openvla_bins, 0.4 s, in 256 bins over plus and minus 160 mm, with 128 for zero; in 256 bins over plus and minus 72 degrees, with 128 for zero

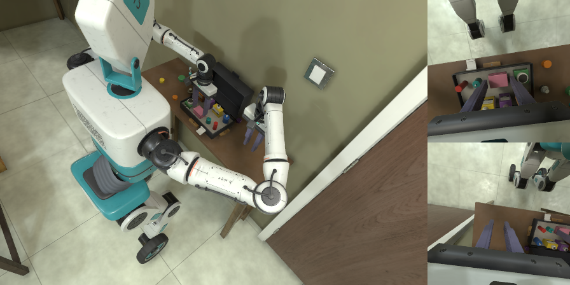R 141 9 985, -14 57 81, -66 -66 35, 30. L -65 -165 1228, -14 57 81, -66 -66 36, 65. Base. Camera 980, 14 -57 -81

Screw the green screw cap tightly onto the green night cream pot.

128 128 128 128 128 128 59 98 82 137 128 128 128 129 128 128 128
